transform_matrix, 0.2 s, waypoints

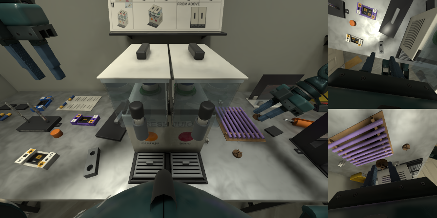R 429 -388 121, 8 51 -86, -99 17 0, 32. L 366 277 320, 2 0 -100, 0 -100 0, 40. Base. Head 0 41. Camera 114 0 429, 75 0 -66, 0 -100 0
right matrix: -0.147 -0.986 0.083 0.429 -0.846 0.169 0.505 -0.388 -0.512 0.004 -0.859 0.121; gripper: 0.032
left matrix: 1.000 0.000 0.015 0.366 0.000 -1.000 0.003 0.277 0.015 -0.003 -1.000 0.320; gripper: 0.040
base: 0.000 0.000 0.000
head: -0.002 0.721

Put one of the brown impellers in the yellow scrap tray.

right matrix: -0.141 -0.987 0.080 0.429 -0.846 0.162 0.508 -0.388 -0.514 0.004 -0.858 0.122; gripper: 0.000
left matrix: 1.000 0.000 0.016 0.366 0.000 -1.000 0.003 0.277 0.016 -0.003 -1.000 0.321
base: -0.005 -0.005 0.050
head: 0.000 0.720
